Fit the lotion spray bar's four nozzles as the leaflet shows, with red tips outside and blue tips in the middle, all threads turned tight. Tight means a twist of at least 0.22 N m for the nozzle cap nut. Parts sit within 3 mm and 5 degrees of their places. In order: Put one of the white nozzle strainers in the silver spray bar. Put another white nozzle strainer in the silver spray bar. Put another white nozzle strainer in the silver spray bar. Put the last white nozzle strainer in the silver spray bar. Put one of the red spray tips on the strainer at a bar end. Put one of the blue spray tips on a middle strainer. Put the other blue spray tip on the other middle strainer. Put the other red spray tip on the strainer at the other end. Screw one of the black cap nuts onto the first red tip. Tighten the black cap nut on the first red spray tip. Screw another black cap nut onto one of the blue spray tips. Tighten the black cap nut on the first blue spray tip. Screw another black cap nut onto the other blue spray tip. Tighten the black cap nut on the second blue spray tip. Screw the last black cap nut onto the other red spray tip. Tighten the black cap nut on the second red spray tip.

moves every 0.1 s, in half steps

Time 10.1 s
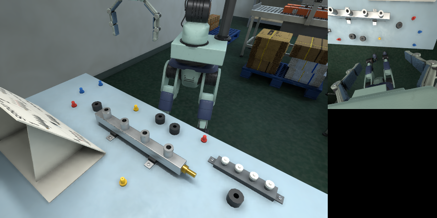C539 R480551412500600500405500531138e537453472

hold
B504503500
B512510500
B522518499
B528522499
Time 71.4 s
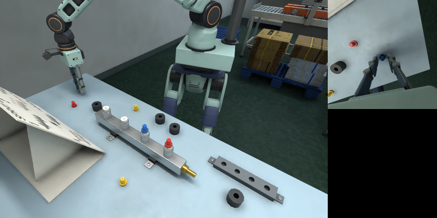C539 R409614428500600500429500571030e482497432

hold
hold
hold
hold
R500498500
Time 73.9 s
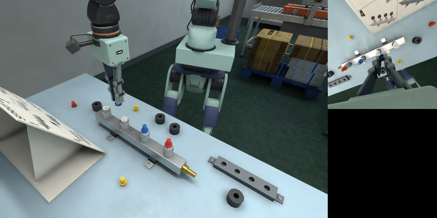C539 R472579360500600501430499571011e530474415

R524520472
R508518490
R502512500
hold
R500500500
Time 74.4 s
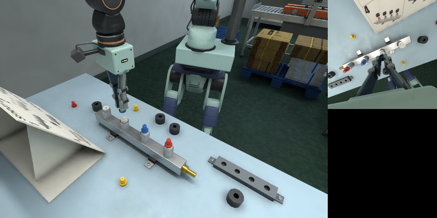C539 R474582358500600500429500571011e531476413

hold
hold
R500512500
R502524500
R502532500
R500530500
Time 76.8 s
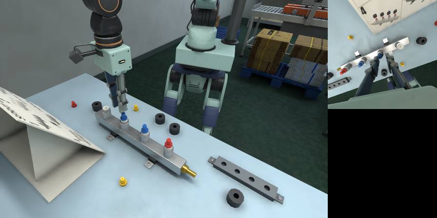C539 R470583360500600500429500571026e529476413

R419506556
R414516561
R410520562500502500500
R410522562
R412524562
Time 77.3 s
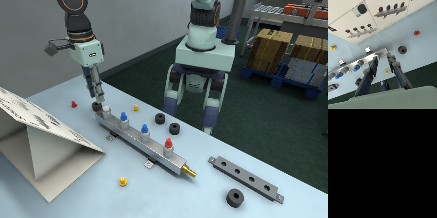C539 R447587376501600500430500571034e515480415

R414522561
R410524564500502502500
R410524562
R412530562e441542512
R417534558500502502500
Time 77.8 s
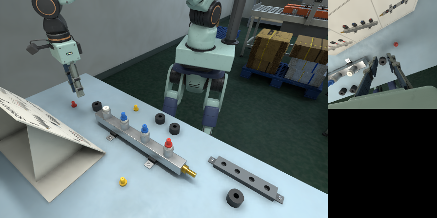C539 R423594393501600500431500572034e498489419

R429540549
R447544535
R468540522499502502500
R486530509
R497516503
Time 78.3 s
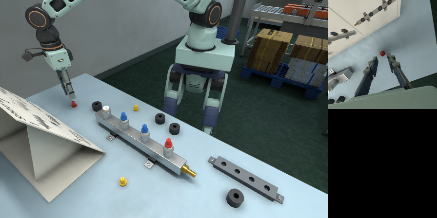C539 R410604401500600500432500573034e488499422

hold
R500502500
hold
hold
hold
R500520500
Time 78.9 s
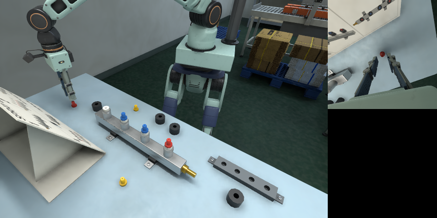C539 R410605402500600500432500573034e487499422

R500540498
R500544498
R500532500
R500520502
hold
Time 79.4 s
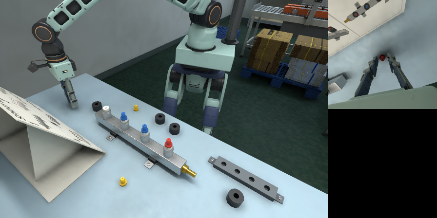C539 R410614401500600500432500573034e485504421

hold
hold
R500500500500500500466
hold
hold
hold
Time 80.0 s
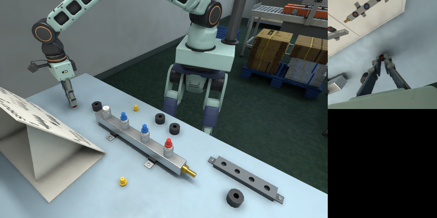C539 R410614401500600500432500573012e485504421

hold
hold
R500492500
R501478498
R514460491
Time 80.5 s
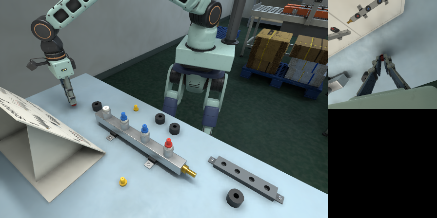C539 R410611401500600500432500573011e486503421

R535442475
R555436463
R569434453
R575440450
R578440447
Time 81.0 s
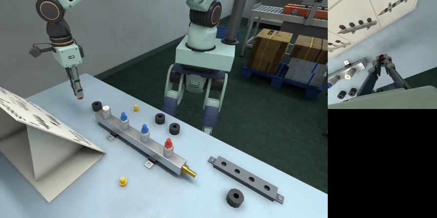C539 R425596391499600500432500573011e500488419

R580442446e565458487
R576444447e563464489
R580448446
R578454449
R571468451
